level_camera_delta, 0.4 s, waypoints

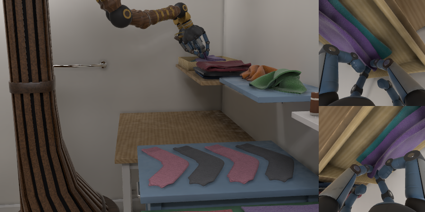R 250 129 2071, 48 87 11, 87 -49 8, 4, tips 0 -8 178, 34 0 132, 2 15 181, -34 0 133. L 236 131 2295, 49 87 -3, -87 49 -7, 3, tips 0 6 176, 35 0 132, -2 -17 182, -34 0 132. Camera 1282, 0 20 98, 100 1 0

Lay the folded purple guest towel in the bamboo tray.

R500500500500500500496t500505497i500500500m498490495r500500500 L500500500500500500518t500512503i499500501m502493501r500500500
